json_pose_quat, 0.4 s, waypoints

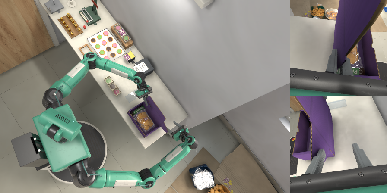R 722 -197 167, -15 75 -65, 98 18 -2, 62. L 645 24 154, 4 -77 -64, -100 -7 2, 7. Base. Camera 222 -253 1762, 25 19 -95, 89 -43 15
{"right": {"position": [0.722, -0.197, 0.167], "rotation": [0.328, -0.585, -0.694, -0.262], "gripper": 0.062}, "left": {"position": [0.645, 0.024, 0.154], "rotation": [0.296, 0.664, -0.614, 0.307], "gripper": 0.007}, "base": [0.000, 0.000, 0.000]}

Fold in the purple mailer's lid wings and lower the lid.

{"right": {"position": [0.676, -0.166, 0.163], "rotation": [0.330, -0.584, -0.694, -0.261]}, "left": {"position": [0.646, 0.023, 0.153], "rotation": [0.295, 0.664, -0.615, 0.305], "gripper": 0.005}}
